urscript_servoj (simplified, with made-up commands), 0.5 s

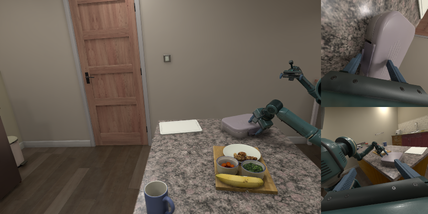R joints 36 24 -10 108 -61 88 -44, 384 -77 255, -27 96 -7, 96 27 1, 110. L joints -26 42 49 123 -106 85 65, 345 449 57, 58 -22 -78, 73 -30 62, 73. Torso joints 503. Base. Camera -222 1544 597, 76 -57 -32, -62 -79 -7
right: servoj([0.6286, 0.4134, -0.1743, 1.8790, -1.0574, 1.5307, -0.7664])
right: rq_move(0)
left: servoj([-0.4619, 0.7289, 0.8593, 2.1496, -1.8454, 1.4872, 1.1320])
left: rq_move(86)
set_torso([0.503])
set_base([0.000, 0.000, 0.0000])

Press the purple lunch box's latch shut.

right: servoj([0.6260, 0.4136, -0.1740, 1.8800, -1.0577, 1.5308, -0.7681])
left: servoj([-0.4877, 0.7491, 0.9968, 2.2318, -1.7565, 1.5786, 1.1947])
left: rq_move(81)
set_torso([0.504])
set_base([0.000, 0.000, 0.0003])
